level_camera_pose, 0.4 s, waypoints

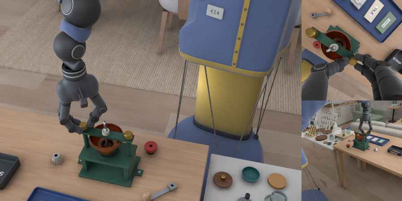R -196 742 729, 0 100 0, -95 0 -31, 14, tips 0 -19 175, 15 17 177, -15 17 177. Camera 925, 0 67 74, 100 0 0
R451685432500600500405500469014t500500500i500500500m500500500

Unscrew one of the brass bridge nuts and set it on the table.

R451685432500600500405500470019t500496500i500503500m500504500
